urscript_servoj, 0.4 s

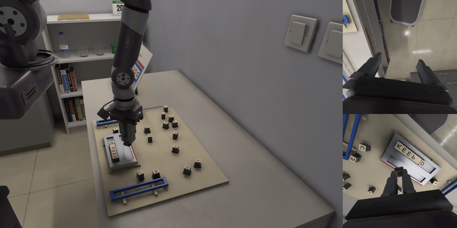R joints 81 41 40 115 2 -15 -54, 93 -415 905, -1 0 -100, 49 87 0, 17. L joints -35 22 36 98 0 24 35, 350 -17 1031, 0 0 -100, 0 100 0, 94. Torso joints 864. Base. Camera -559 -495 1381, 86 -8 -51, -9 -100 2
servoj([1.4159, 0.7139, 0.6909, 2.0084, 0.0387, -0.2688, -0.9418]) # right
rq_move(209) # right
servoj([-0.6131, 0.3881, 0.6273, 1.7111, -0.0015, 0.4166, 0.6144]) # left
rq_move(0) # left
set_torso([0.864])
set_base([0.000, 0.000, 0.0000])

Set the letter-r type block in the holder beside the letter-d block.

servoj([1.0938, 0.7044, 0.7932, 2.0745, -0.0126, -0.4246, -1.2928]) # right
rq_move(222) # right
servoj([-0.6144, 0.3879, 0.6266, 1.7112, -0.0007, 0.4171, 0.6150]) # left
set_base([0.000, 0.000, -0.0002])
